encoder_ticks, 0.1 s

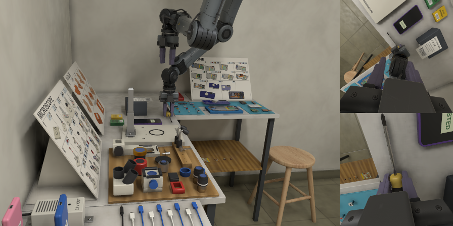R joints 12 8 -44 52 -24 -53 -57, 348 -108 16, 0 0 -100, 88 48 0, 26. L joints 12 1 -58 98 40 -107 90, 345 -41 305, 0 -1 -100, 95 -32 0, 46. Torso joints 699. Base. Camera -113 1353 515, 28 -91 -31, -95 -31 5
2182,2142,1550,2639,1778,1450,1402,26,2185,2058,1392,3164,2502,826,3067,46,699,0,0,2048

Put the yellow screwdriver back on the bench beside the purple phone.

2182,2143,1550,2640,1778,1450,1402,46,2185,2057,1392,3164,2502,826,3067,46,699,0,0,2048
